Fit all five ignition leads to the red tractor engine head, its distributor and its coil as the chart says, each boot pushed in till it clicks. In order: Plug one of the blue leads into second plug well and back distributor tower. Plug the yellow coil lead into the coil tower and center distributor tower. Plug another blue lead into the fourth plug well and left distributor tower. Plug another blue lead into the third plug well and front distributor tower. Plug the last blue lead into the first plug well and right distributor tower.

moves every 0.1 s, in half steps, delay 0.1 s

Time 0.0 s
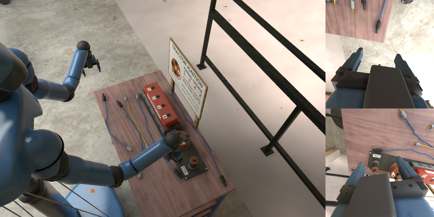C554 R520822391502600502427500568094e450788357 L389822556501600503408502461094e370785479

hold
B501504499
B504513497
B507526494
B510539492
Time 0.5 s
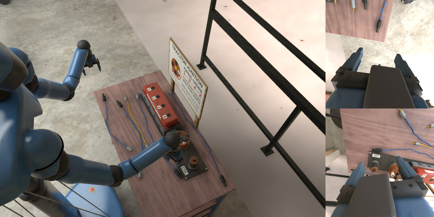C554 R519822393502600502427499568094e449788359 L390821558501600504408502461094e370785481

B513549490
B516555488
L497506509 B517558487
B516557487
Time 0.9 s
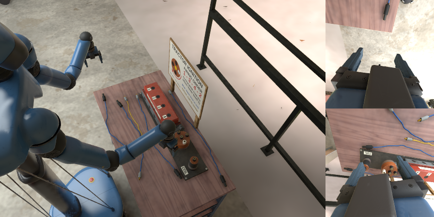C554 R514822412502600502429500571094e444788377 L390823581501600503407502465094e368785502

B515553488
B513547489
B511538491
B507527493
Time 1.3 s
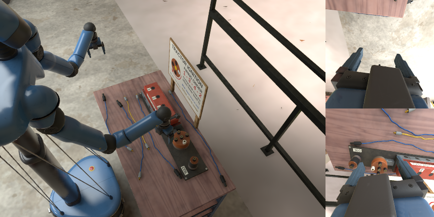C554 R510822430502600501432500573094e438788399 L392823604501600503405502468094e367785526

B504515497
hold
L501492490
hold
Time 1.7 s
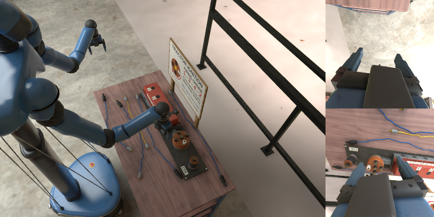C554 R509822435502600501433500574094e437788406 L393823610501600502405502469094e367785534

hold
hold
hold
hold
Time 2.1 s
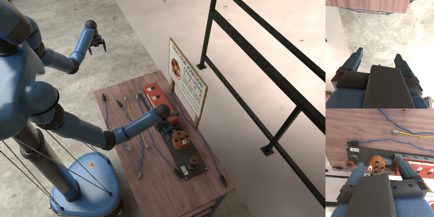C554 R509822433502600502433500574094e437788405 L393822608501600503405502469094e367785534

hold
hold
hold
R501502496499496501500 L499498499
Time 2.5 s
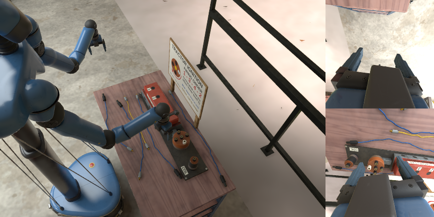C554 R509822434502600502433500574094e437788406 L393823609501600503405502469094e367785534

R504504496496492501500 L499500504
R507508496493486501500 L497502509
R510514493490478502500 L496500510
R515522487487474504500 L496500510
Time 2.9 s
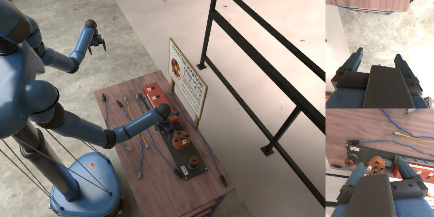C554 R510824433501600498426502568094e438787406 L392823610501600503405502469094e367785534

R518528481487470504500 L494500509
R520534477486468503500 L494498509
R518536476486468503460 L496498510
R518536476489468503460 L496498510
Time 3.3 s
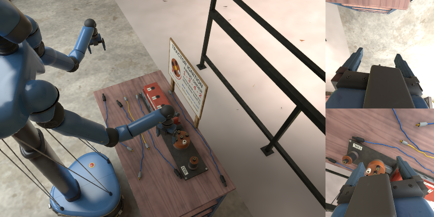C554 R514831429499599487413506548094e441785407 L391822612501600503405502469094e367784536

R518536476489470503460 L494500511
R515534476487470502500 L494500511
R512530473487468502500 L494500511
R510526473487468502460 L493500510
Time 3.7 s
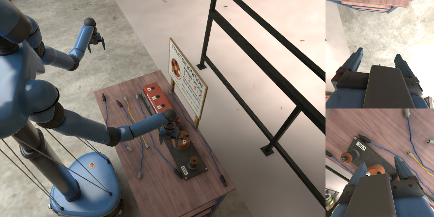C554 R518839423501598478404507525075e443784408 L390823614501600503405502469094e367782538

R507522473489468503467 L493498510
R504518473489468503500 L494498511
R503512472489468500500 L496498510
R500508475489468500500 L496500510
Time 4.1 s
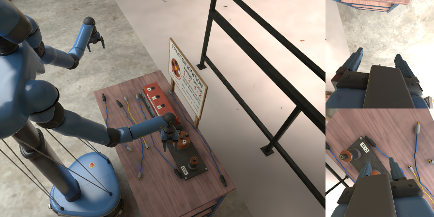C554 R519844417506595470400506500048e442785407 L389822617501600503405502469094e366781540

R500502477487468502500 L494500511
R498500482487468502500 L494498511
R498496484487468499500 L494498511
R501496487487468499500 L494500511
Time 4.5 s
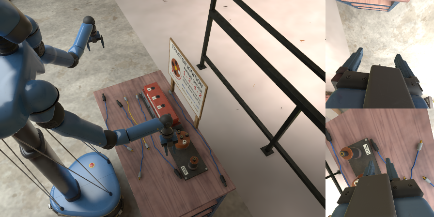C554 R519844412513592464403504475035e438787405 L388822619501600503405502469094e366780542

R506496491486468500500 L493500510
R508498494487472499500 L494500509
R510500498490476499500 L497498509
R510500501492482500500 L497498506
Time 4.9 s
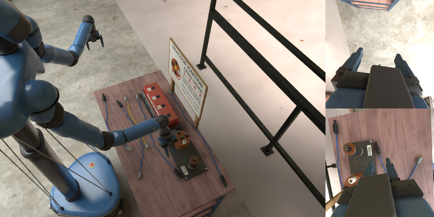C554 R521844411523588459412501453035e433790405 L387823622501600503405502469094e366778544

R507502501494490500500
R503500500499496499500 L500500500
hold
R500500500
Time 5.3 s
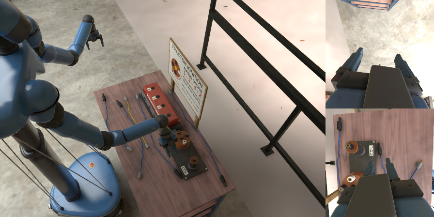C554 R522844411526587458415500447035e433790405 L387823622501600503405502469094e366778544

hold
L500500500
R500506500e500508500 L500508500e500508500
R500520500e500522500 L500522500e500522500
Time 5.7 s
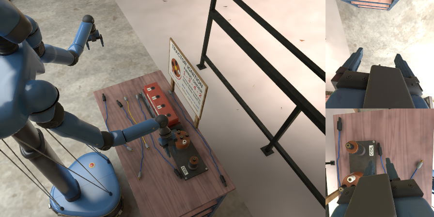C554 R522844411526587458415500447035e433790405 L387823622501600503405502469094e366778544

R499536499e500536500 L500536500e500536500
R500546500e500542500 L500546500e500542500
R500552500e500542500 L500550500e499542499
R500544500e500540500 L500544500e500540500
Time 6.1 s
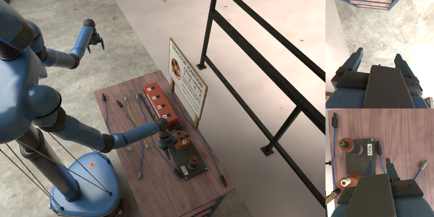C554 R522853411526587458415500447035e433797405 L387832622501600503405502469094e366785544

R500540500e500540500 L500540500e500540500
R500538500e500540500 L500538500e500540500
R499538499e500540500 L499538499e500540500
R500538500e500540500 L499538499e500540500
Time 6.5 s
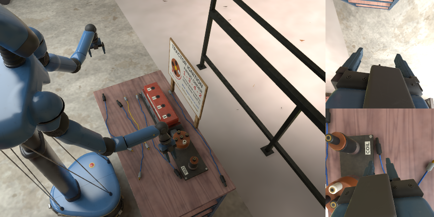C554 R522862411526587458415500447035e433806405 L387841622501600503405502469094e366794544

R500540500e500540500 L500538500e500540500
R500536500e500540500 L500534500e501540501
R500524500e500540500 L500524500e500536503
hold
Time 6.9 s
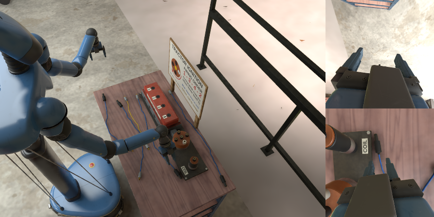C554 R522871411526587458415500447035e433815405 L387849622501600503405502469094e366803544

hold
R499500499
hold
hold
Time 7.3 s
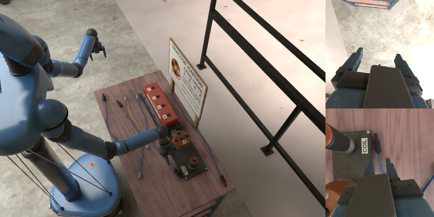C554 R522871411526587458415500447035e433817405 L387850622501600503405502469094e366805544

R503506497500500500482
R506512491
R510522487
R513530484499498499500
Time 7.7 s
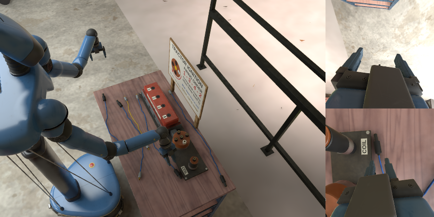C554 R523873410526587458415500447023e433817405 L387850622501600503405502469094e366805544

R513532484
R508532489
R503528494
R500524497
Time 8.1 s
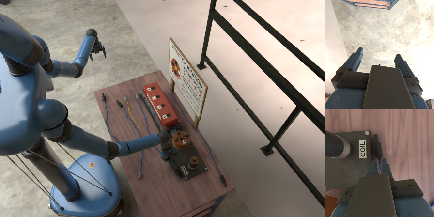C554 R525880407527586457416500446017e435816404 L387850622501600503405502469094e366805544

R500516500500500500500
R500508500
hold
R500502500
R500502500500500500483 L500500500
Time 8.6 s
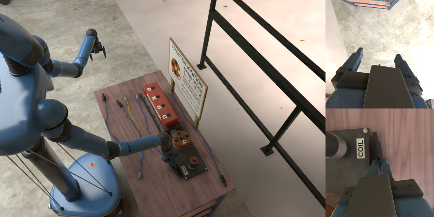C554 R525883407527586457416500446017e436816405 L387850622501600503405502469094e366805544

hold
hold
hold
R499502499
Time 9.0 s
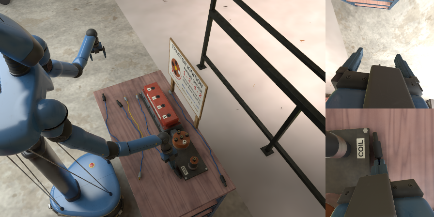C554 R525883407527586457416500446005e436816405 L387850622501600503405502469094e366805544

hold
R499498499
R499492499
R500482500
R500470500
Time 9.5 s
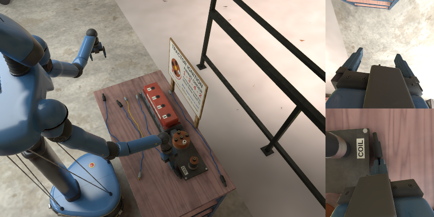C554 R525883407527586457416500446005e436816405 L387850622501600503405502469094e366805544

R500464500
R500464500
R499468499
R499478499
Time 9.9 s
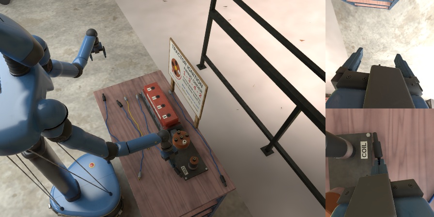C554 R525876407527586458416500446005e435816404 L387850622501600503405502469094e366805544

R500488500
R500494500
hold
hold
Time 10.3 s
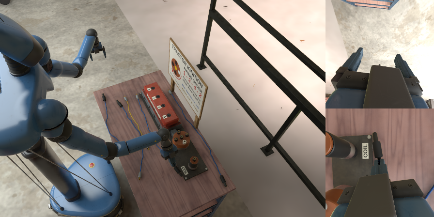C554 R525872407527586457416500446005e434817404 L387850622501600503405502469094e366805544

hold
R504488493499498499500
R507474484499496499500
R510454473499492496500
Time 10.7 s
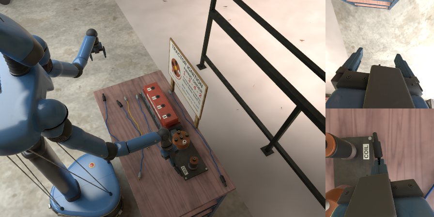C554 R526871406528586457416500445005e434817404 L387850622501600503405502469094e366805544

R512436462496488493500
R515420453496486493500
R518410450496484490500
R519406449494484489500
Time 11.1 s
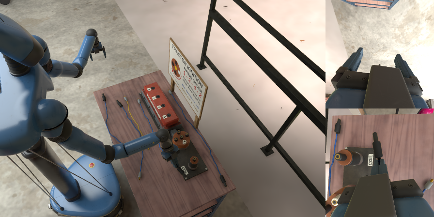C554 R529855397536584459422503437005e432818400 L387850622501600503405502469094e366805544

R518406450493484490500
R519404452494484492500
R518404453494486492500
R518404456494486489500
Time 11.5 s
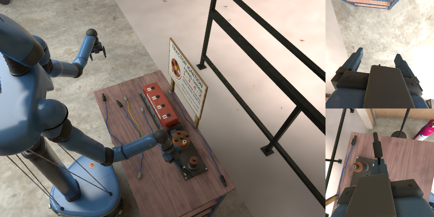C554 R533834386547579461431506428005e432819397 L387850622501600503405502469094e366805544

R518402456494486489500
R518402456494488489500
R517402457494488489500
R517400460494488489500
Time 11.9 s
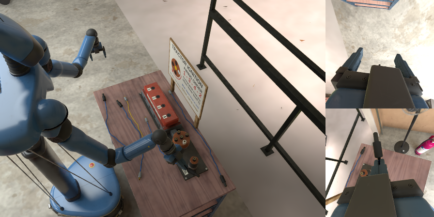C554 R537812377558573463439508421005e437816394 L387850622501600503405502469094e366805544

R515398462493488490500
R515398465493488490500
R514398466494488489500
R511396469493488487500
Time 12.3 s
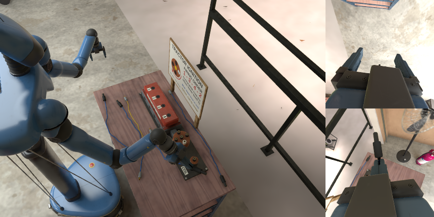C554 R541790368567566466448509415005e446811390 L387850622501600503405502469094e366805544

R508394472493488487500
R507394473493488487500
R504394476493488487500
R501392482491486486500
